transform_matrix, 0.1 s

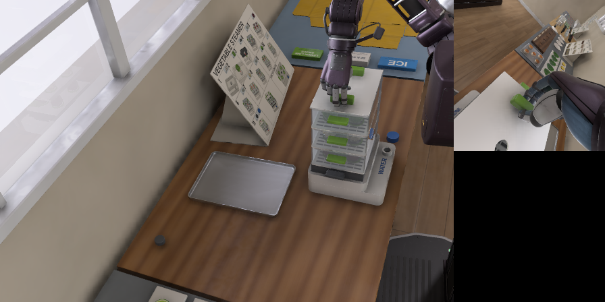R 321 105 311, -2 -13 -99, 10 99 -13, 11, tips 13 26 104, 20 50 105, 5 50 105, -8 35 47, -18 35 43. Base. Camera 234 1076 1057, 28 -68 -67, -95 -27 -13
matrix: -0.995 0.095 -0.019 0.321 0.097 0.987 -0.129 0.105 0.006 -0.130 -0.992 0.311; gripper: 0.011; thumb: 0.013 0.026 0.104; index: 0.020 0.050 0.105; middle: 0.005 0.050 0.105; ring: -0.008 0.035 0.047; little: -0.018 0.035 0.043
base: 0.000 0.000 0.000

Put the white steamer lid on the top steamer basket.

matrix: -0.995 0.095 -0.019 0.321 0.097 0.987 -0.131 0.105 0.006 -0.132 -0.991 0.311; gripper: 0.000; thumb: 0.013 0.026 0.105; middle: 0.005 0.049 0.105; ring: -0.009 0.036 0.047
